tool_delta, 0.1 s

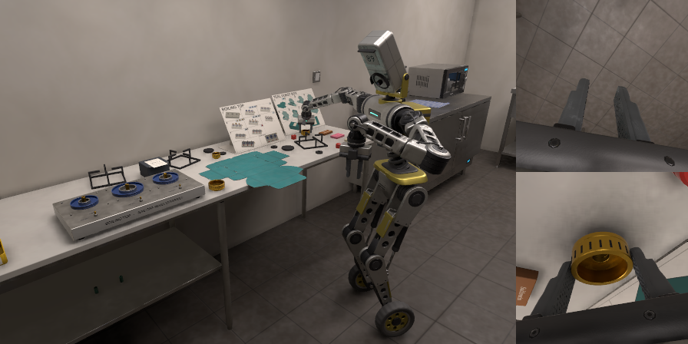R 313 668 2396, 3 91 41, -100 0 7, 63. L 360 540 1286, 0 100 0, 87 0 -50, 30. Base. Camera 702, -1 37 93, 100 3 0

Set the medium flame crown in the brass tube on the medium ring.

R509506465498500496490 L500501500 B500500500
